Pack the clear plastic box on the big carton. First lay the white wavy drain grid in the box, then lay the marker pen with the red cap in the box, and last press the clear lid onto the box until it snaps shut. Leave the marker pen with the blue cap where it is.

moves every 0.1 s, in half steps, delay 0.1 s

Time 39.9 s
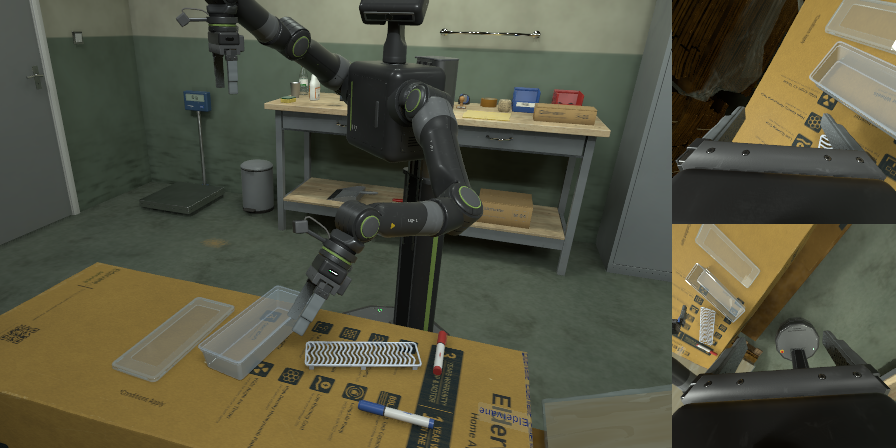C523 R434536546500600500456500590110e468508606 L483626433450579464486533593109e568591498

L522582570532510486500
L521576566530508486500
L518566558525506487500
L513548544521506490500
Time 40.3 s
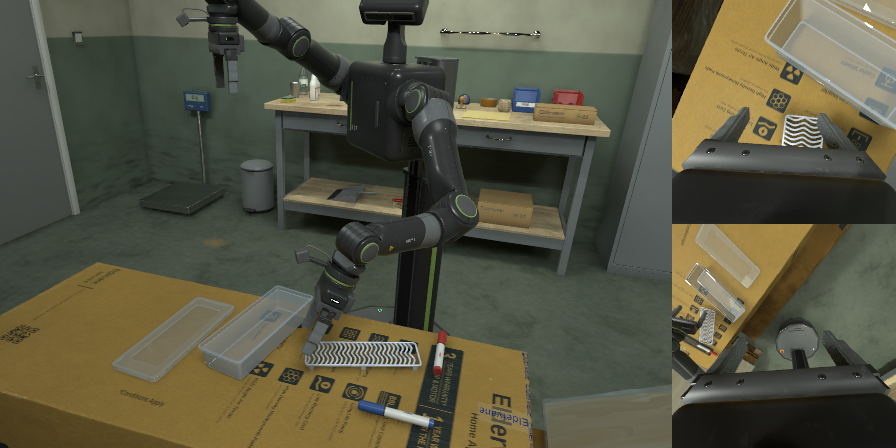C523 R434536546500600500456500590110e468508606 L487644447458590488495511599098e567597502

L510530531513504494500
L506514516
L504502507502500499500
hold
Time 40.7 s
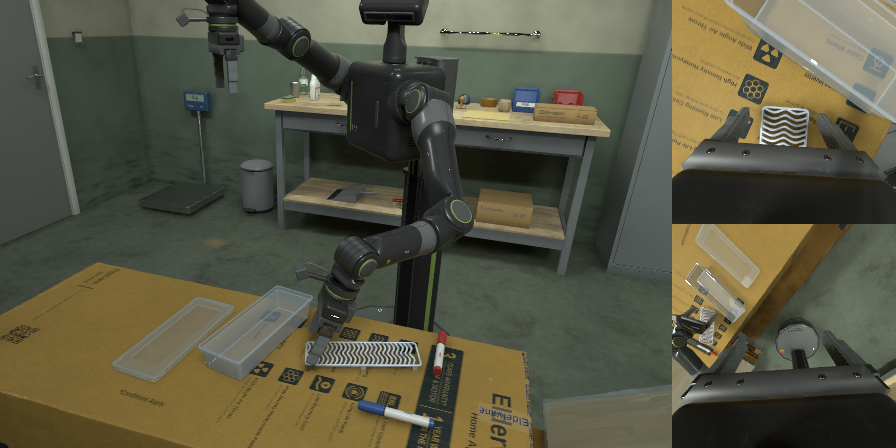C523 R434536546500600500456500590110e468508606 L489652454462592498498501600098e565600504

L501496502
hold
L500502503
L501506504
L501508504
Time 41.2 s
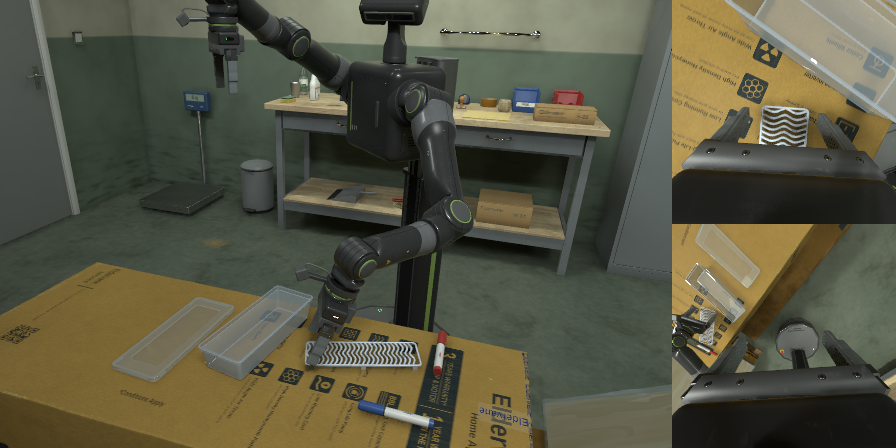C523 R434536546500600500456500590110e468508606 L490653454462593499498500600098e565600504

L501508504
L501508504
L500508503
L501508502
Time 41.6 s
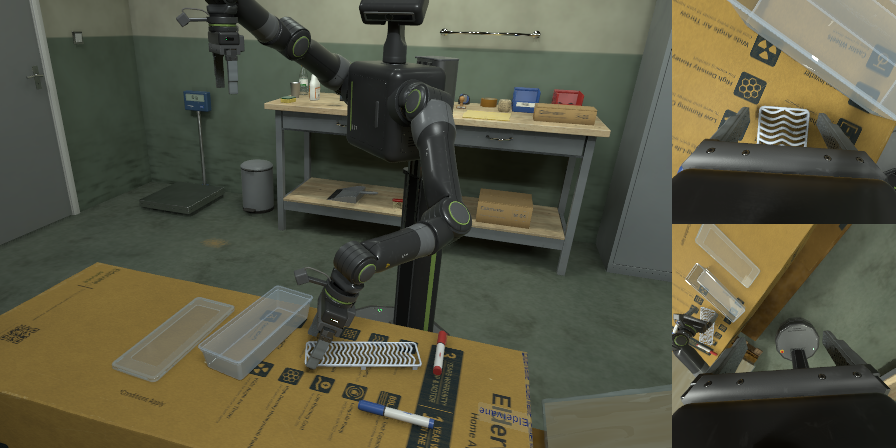C523 R434536546500600500456500590110e468508606 L489655454462593499498500600098e564601505

L501508502
L501510504
L501508504
L501508502
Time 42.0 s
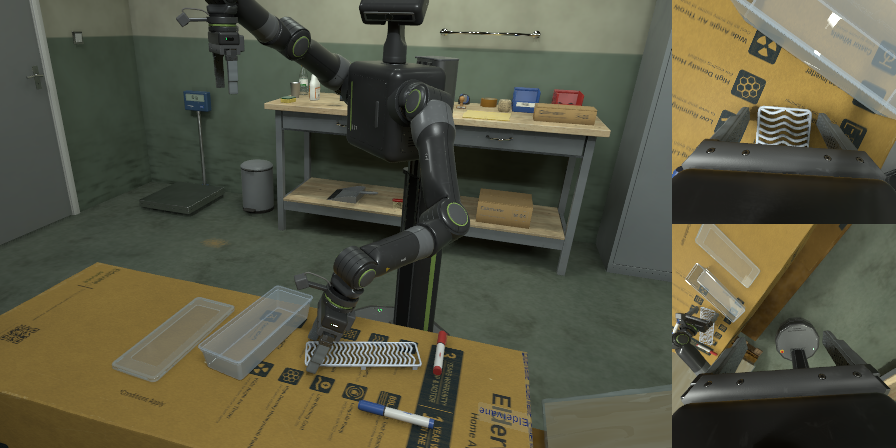C523 R434536546500600500456500590110e468508606 L489658454462593499498500600098e563602505

L501508502
L500498503
hold
L501498502
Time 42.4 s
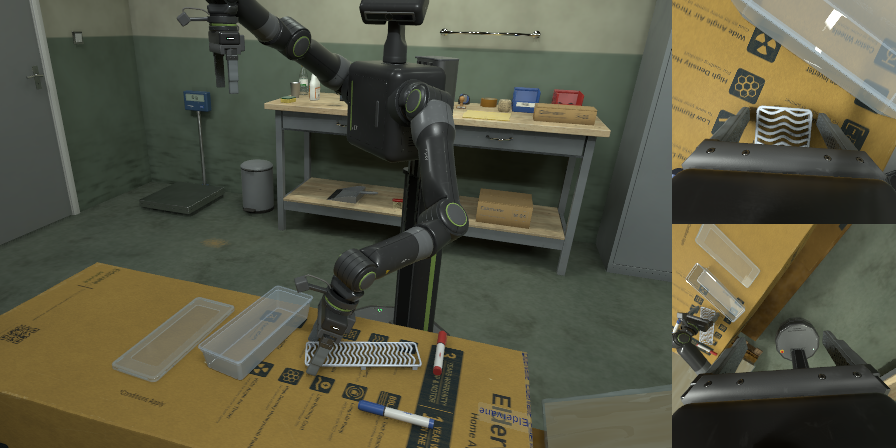C523 R434536546500600500456500590110e468508606 L490659454462593499498500600098e563602506

hold
hold
hold
L501494502
L501492502
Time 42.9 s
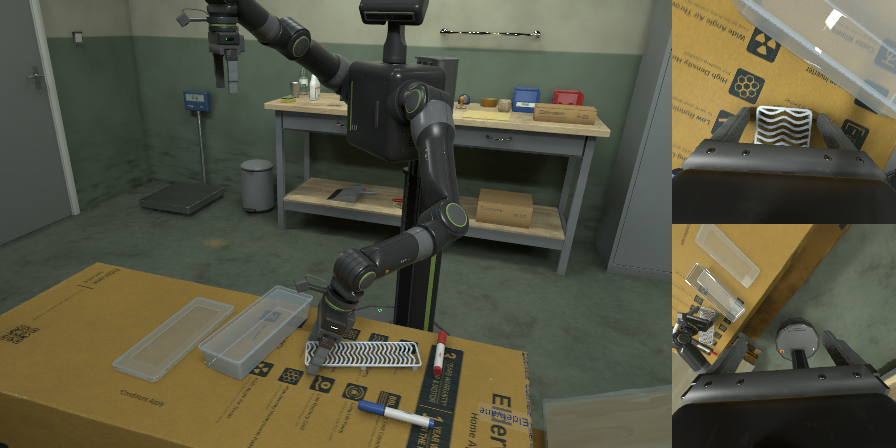C523 R434536546500600500456500590110e468508606 L489659454462593499498500600098e563602506

L500492503500500500500
hold
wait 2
L501498502500500500460
L501498502500500500460
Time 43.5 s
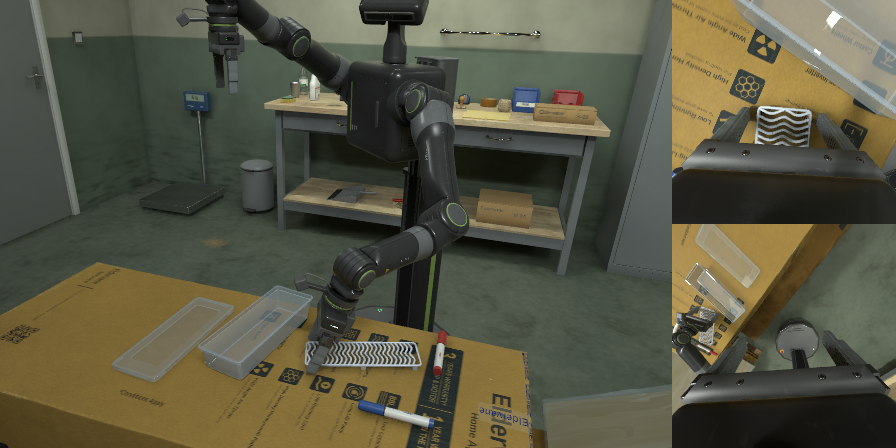C523 R434536546500600500456500590110e468508606 L489658454462593499498500600098e563602505

L500496503500500500460
hold
hold
L503498503500500500460
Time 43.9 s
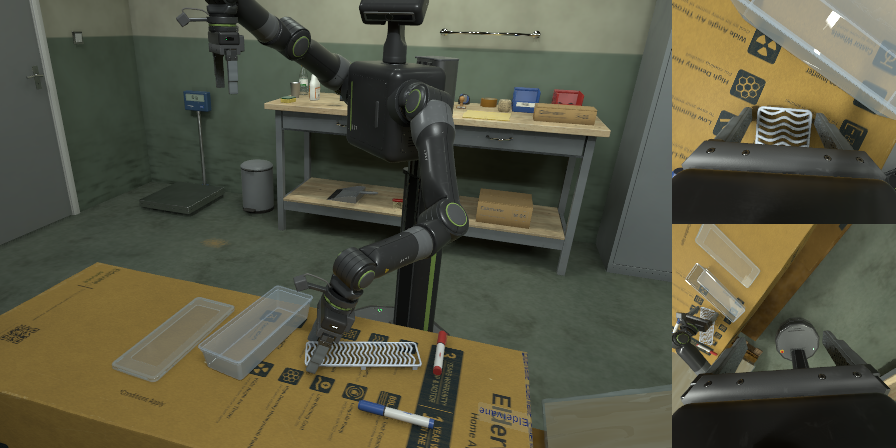C523 R434536546500600500456500590110e468508606 L489658454463593499498500600084e563602505

L503498503500500500490
L503498503500500500490
L501498502500500500490
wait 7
L501500504
hold
hold
hold
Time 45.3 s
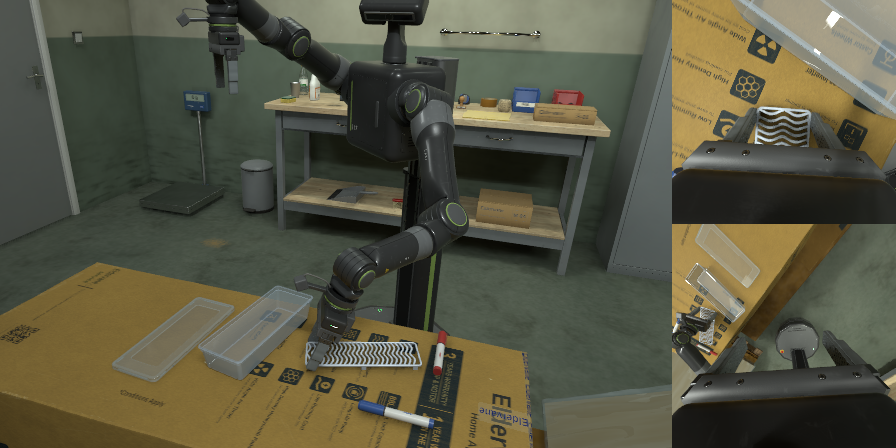C523 R434536546500600500456500590110e468508606 L489658454463593499498500600077e563602505

hold
L500476503
L500448503
L498422501498498501500
L494412502498494501500
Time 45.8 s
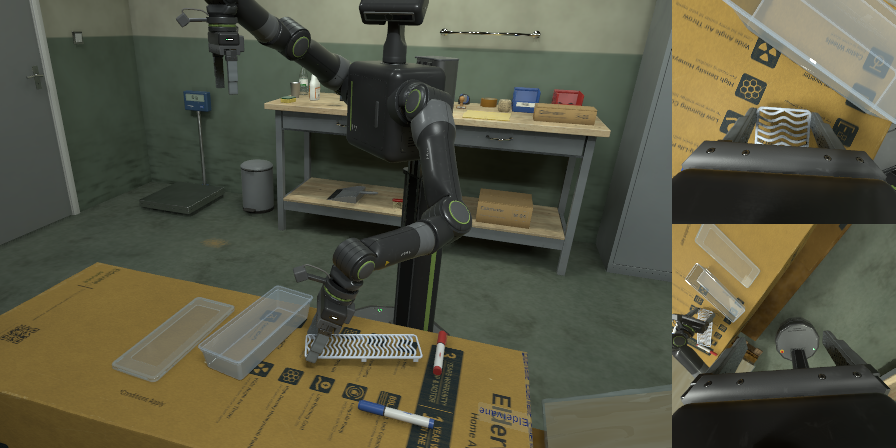C523 R434537546500600500456500590110e468508606 L489651454463593499498500600077e564600504

L476428496500482500500
L457452492500470500500
L447476490498464501500
L445490491498462504500
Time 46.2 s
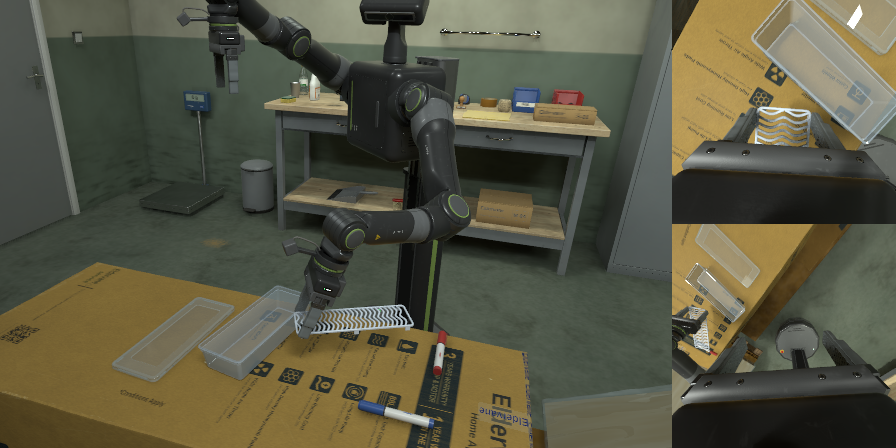C523 R434536546500600500456500590110e468508606 L482638452463593492481500598077e562596501

L451494491498460504500
L454496492498462501500
L453498490498462501500
L451498491497462503500
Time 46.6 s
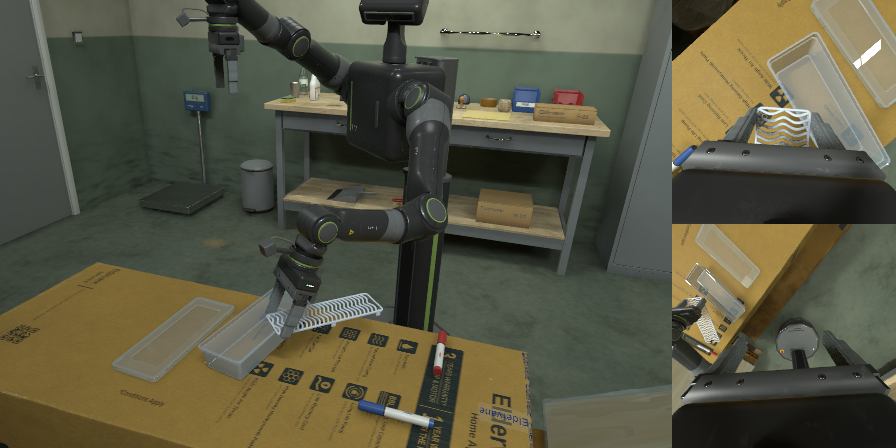C523 R434536546500600500456500590110e468508606 L471637450465592481453500588077e550598503

L451498491497462503500
L452496493498462501500
L452496493498462501500
L454498492498462501500
